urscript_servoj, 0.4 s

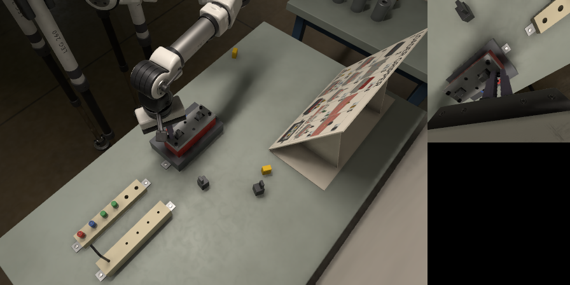R joints -39 94 88 122 85 90 121, 619 -155 101, 0 1 -100, -42 -91 -1, 8. Torso joints 665. Base. Camera 1019 -389 823, -35 36 -87, 74 67 -2
servoj([-0.6742, 1.6402, 1.5293, 2.1282, 1.4894, 1.5793, 2.1197])
rq_move(236)
set_torso([0.665])
set_base([0.000, 0.000, 0.0000])

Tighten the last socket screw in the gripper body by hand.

servoj([-0.6736, 1.6161, 1.5146, 2.1308, 1.5012, 1.5986, 2.7742])
rq_move(254)
